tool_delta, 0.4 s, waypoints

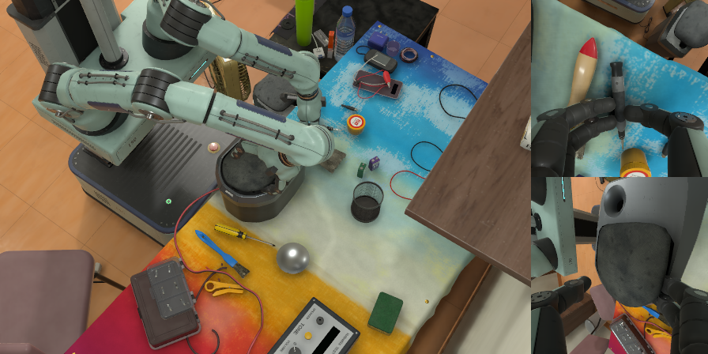R -97 1461 783, -52 82 24, 69 56 -46, 93, tips 0 -59 177, 15 58 178, -15 56 179. L 75 1653 1026, 13 99 -2, 19 0 98, 9, tips 0 17 159, 15 -15 159, -15 -15 161. Camera 2341, -4 89 46, 100 4 0

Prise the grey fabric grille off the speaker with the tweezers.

R500500500500500500501t500500500i500501500m499501501 L500500501500500500503t500502500i500498500m500499500
